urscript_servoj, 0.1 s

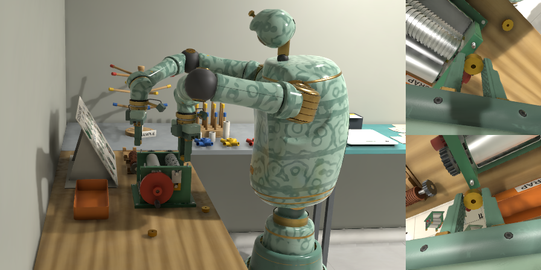R joints 109 25 -110 82 -105 90 -147, 552 -136 183, 0 0 -100, 10 100 0, 26. L joints 111 18 -108 113 121 -86 147, 392 35 178, 0 0 -100, -50 86 0, 25. Torso joints 312. Base. Camera 503 1817 708, -9 -97 -25, -100 8 5
servoj([1.8997, 0.4318, -1.9261, 1.4338, -1.8257, 1.5731, -2.5629]) # right
rq_move(195) # right
servoj([1.9321, 0.3155, -1.8794, 1.9685, 2.1120, -1.5095, 2.5736]) # left
rq_move(197) # left
set_torso([0.312])
set_base([0.000, 0.000, 0.0000])

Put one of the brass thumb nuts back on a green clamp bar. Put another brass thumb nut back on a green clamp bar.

servoj([1.8958, 0.4211, -1.9318, 1.4181, -1.8188, 1.5660, -2.6537]) # right
rq_move(221) # right
servoj([1.9351, 0.3058, -1.8807, 1.9627, 2.1059, -1.4990, 2.6001]) # left
rq_move(224) # left
set_base([0.000, 0.000, 0.0002])
